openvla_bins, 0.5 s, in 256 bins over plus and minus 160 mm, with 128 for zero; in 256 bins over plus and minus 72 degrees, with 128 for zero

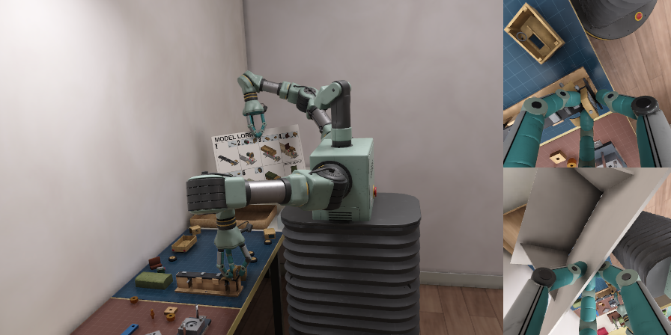R 25 -145 1976, 18 98 -1, 36 -8 -93, 0, tips 0 -8 146, 5 5 146, -5 5 146. L -54 326 1404, 14 97 20, 96 -8 -28, 21, tips 0 21 146, 14 -9 145, -15 -9 144. Base. Camera 704, -8 -97 -23

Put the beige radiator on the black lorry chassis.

128 128 128 128 128 128 49 128 128 128 128 128 128 128 128 128 128 128 128 128 128 128 59 128 128 128 133 125 129 124 127 129 128 128 128
